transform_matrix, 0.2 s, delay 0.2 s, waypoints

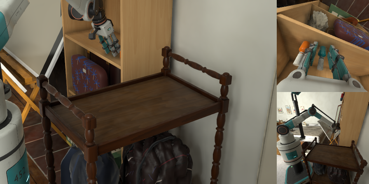R 204 875 776, 24 35 -91, -82 58 0, 43. Camera 637 -890 1420, -15 89 -43, 98 18 1
matrix: -0.522 -0.817 0.245 0.204 -0.740 0.577 0.346 0.875 -0.424 0.000 -0.906 0.776; gripper: 0.043

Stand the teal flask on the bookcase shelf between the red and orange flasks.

matrix: -0.527 -0.815 0.241 0.198 -0.739 0.579 0.343 0.866 -0.419 0.003 -0.908 0.780
